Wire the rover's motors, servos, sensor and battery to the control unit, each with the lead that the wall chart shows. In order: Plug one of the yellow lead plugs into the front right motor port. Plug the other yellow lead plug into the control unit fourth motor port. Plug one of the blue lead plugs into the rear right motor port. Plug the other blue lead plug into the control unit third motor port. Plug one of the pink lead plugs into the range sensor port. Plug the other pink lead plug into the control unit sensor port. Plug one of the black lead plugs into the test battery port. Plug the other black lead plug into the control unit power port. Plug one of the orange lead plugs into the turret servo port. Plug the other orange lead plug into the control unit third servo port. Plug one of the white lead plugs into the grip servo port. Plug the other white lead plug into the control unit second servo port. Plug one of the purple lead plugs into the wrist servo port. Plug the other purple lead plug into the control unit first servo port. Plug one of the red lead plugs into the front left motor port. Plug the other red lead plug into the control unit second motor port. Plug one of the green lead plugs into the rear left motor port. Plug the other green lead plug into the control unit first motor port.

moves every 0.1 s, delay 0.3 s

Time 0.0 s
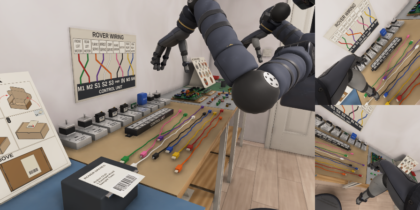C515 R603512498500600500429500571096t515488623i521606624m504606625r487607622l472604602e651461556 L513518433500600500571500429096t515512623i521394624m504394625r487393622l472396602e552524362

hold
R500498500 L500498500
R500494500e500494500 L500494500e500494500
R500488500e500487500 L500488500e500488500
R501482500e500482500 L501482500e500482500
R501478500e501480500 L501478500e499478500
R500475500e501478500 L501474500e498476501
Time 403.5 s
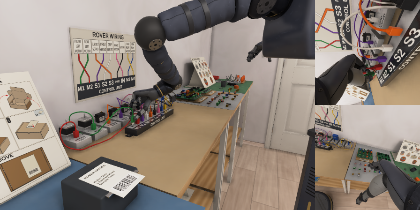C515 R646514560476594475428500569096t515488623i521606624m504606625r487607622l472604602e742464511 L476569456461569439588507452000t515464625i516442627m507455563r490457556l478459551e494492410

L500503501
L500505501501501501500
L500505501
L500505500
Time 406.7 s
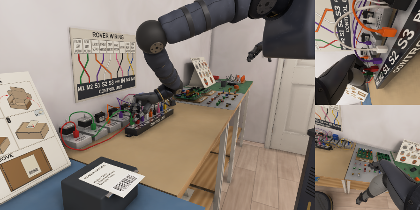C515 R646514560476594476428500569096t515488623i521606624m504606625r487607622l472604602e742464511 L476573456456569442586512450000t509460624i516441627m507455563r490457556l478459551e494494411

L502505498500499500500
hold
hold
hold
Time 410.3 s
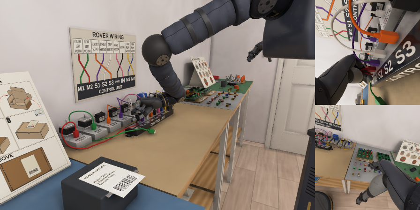C515 R646514560476594476428500569096t515488623i521606624m504606625r487607622l472604602e742464511 L478575455456566439590535473000t511440615i521470614m506453563r490457556l478459551e499504418

Li502506495
hold
hold
L501507501498502497500
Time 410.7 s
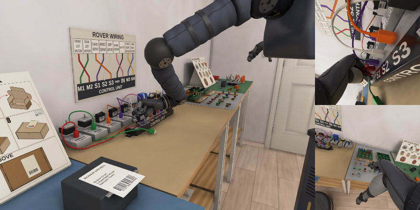C515 R646514560476594476428500569096t515488623i521606624m504606625r487607622l472604602e742464511 L478576455454564439589540476000t511439615i521470615m506453563r490457556l478459551e500506418

L501505502497504495500t506495498i500502499r500499499l500499500
L500502502497506493500t506498500i500499501
L499500502497507492500t506501501i499496503
L499497502496508491500t506502502i499495504
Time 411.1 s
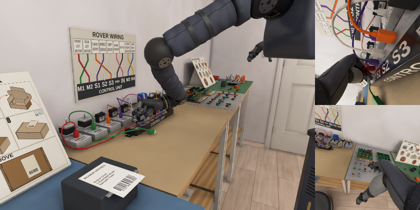C515 R646514560476594476428500569096t515488623i521606624m504606625r487607622l472604602e742464511 L478576455455565439589538475000t511439615i521469614m506453563r490457556l478459551e500505418

L498495502495508491500t506502502i499494504
L498494502495507492500t505503502i499494503
L498494501496507492500t506505503i499492504
L498494501497506493500t506510505i498488506
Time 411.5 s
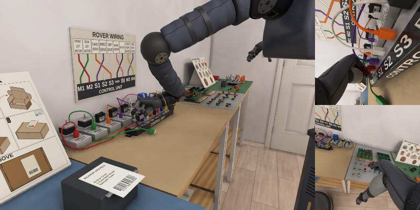C515 R646514560476594476428500569096t515488623i521606624m504606625r487607622l472604602e742464511 L477575455457568441590525464000t510442617i520467617m506454563r490456556l478458551e497499414

L498493501497506493500t507507503i498490505
L499493501497504495500t508503502i499493504e495488498
L500495501t508500501i499495502
L500498500t508499501i500497502
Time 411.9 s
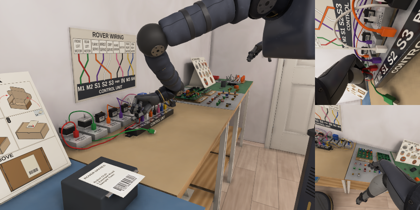C515 R646514560476594476428500569096t515488623i521606624m504606625r487607622l472604602e742464511 L477573456459569441588513454000t508446619i520464618m507455562r490456556l478458551e495494411

hold
Li499496502
Li500497501
L501499500t507505502i499492503m500500502r500501501l501501501
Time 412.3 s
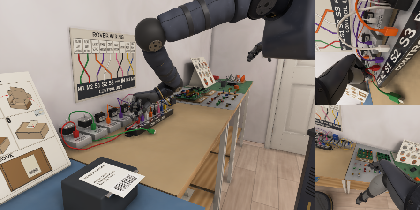C515 R646514560476594476428500569096t515488623i521606624m504606625r487607622l472604602e742464511 L476571456459569440587509452000t508446619i520464619m507455562r490456556l478458551e494493411

L501498501t506518505i497479507m500501504r500501504l501501503
L500497501t505527505i496470507m499502510r500504507l501503506
L500496500t505525505i496472506m500501505r500502507l501502507
L500489499501501498500t507519504i497479504m500500506r500501505
L500480499502502495500t503507501m500501503r500500502l500500502
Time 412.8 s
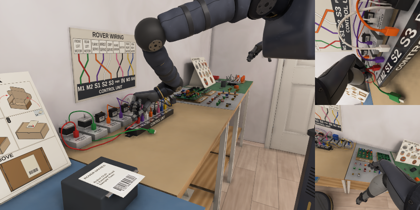C515 R646514560476594476428500569096t515488623i521606624m504606625r487607622l472604602e742464511 L476571456459569440587509452000t508456621i518453622m506456568r490459560l479460554e494492411

L502472497505505490500m500500503r500500502l500500501
L507470496509508486500
L513477493513512484500
L519486490516514483500
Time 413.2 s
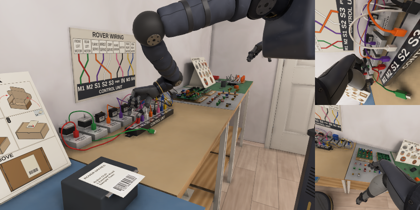C515 R646514560476594475428500569096t515488623i521606624m504606625r487607622l472604602e742464511 L477565456462572443586506450015t515474625i515432626m506457573r490460565l479461559e493489408

L521494489518516483500
L520500490519516483500
L518507490518516482500
L514512491517516481500
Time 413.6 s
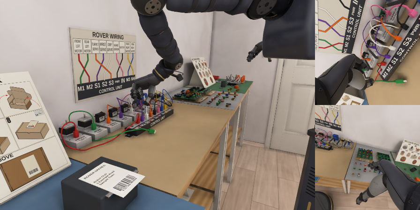C515 R646514560476594475428500569096t515488623i521606624m504606625r487607622l472604602e742464511 L483557454472589465576498435016t515475625i515432626m507456574r490460566l479461560e493470393

L509518491515515480500
L506523492514514480500
L503522493510512483500
L502517494507509487500
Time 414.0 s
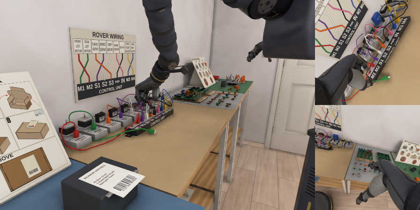C515 R646514560476594475428500569096t515488623i521606624m504606625r487607622l472604602e742464511 L491561451491599493558500419016t515475625i515432626m507456574r490460566l479461560e497453382

L502512496505506492500
L502506498502503496500
L501502499
hold
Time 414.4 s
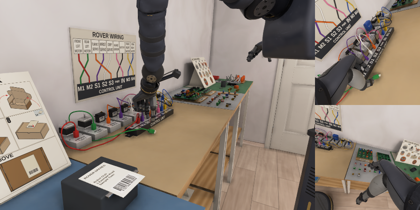C515 R646514560476594475428500569096t515488623i521606624m504606625r487607622l472604602e742464511 L493569449514599507544500410016t515475625i515432626m507456574r490460566l479461560e500457377

hold
hold
hold
L501503502498499505500
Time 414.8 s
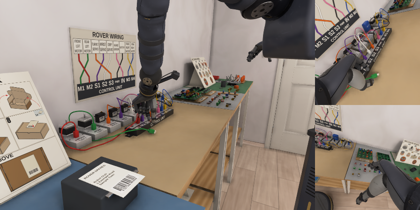C515 R646514560476594476428500569096t515488623i521606624m504606625r487607622l472604602e742464511 L493569449516598507543500410016t515475625i515432626m507456574r490460566l479461560e500458377

L503508504496498510500
L506514505493497513500
L504517506492496514500
L504520503493497511500
L503519501496498507500
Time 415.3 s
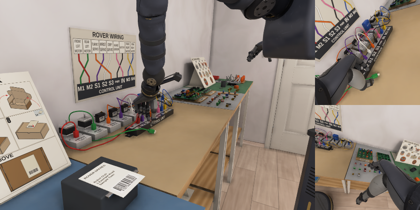C515 R646514560476594476428500569096t515488623i521606624m504606625r487607622l472604602e742464511 L494571449509599505545500410016t515475625i515432626m507456574r490460566l479461560e498458381

L501513500
L500505500500500501500
hold
hold
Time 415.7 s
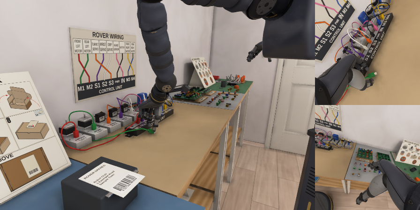C515 R646514560476594476428500569096t515488623i521606624m504606625r487607622l472604602e742464511 L495580451493600495549500413016t515475625i515432626m507456574r490460566l479461560e494466388

Lt500495500i500504500
Lt500493500i500506500
Li500506500
Lt500494500i501506500
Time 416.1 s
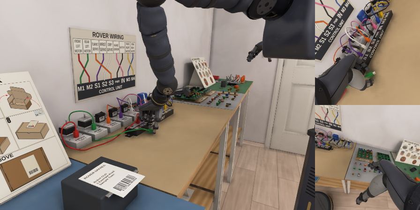C515 R646514560476594476428500569096t515488623i521606624m504606625r487607622l472604602e742464511 L495580451492600496549500413016t515475625i515432626m507456574r490460566l479461560e494466388

Lt500495500i501506500
Lt500495500i501506500
Lt500498499
Lt500494498i500507498r500500499
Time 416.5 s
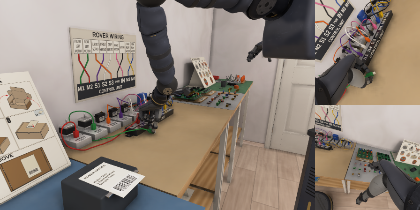C515 R646514560476594476428500569096t515488623i521606624m504606625r487607622l472604602e742464511 L495580451492600496549500413003t515466625i516440626m507456574r490460566l479461560e494466388

Lt501488496i502511495m500500497r500500497l500500498
Lt501484495i502514494l501500497
Lm500500497r500500497
Li502514495m500500497r500500497l501499497
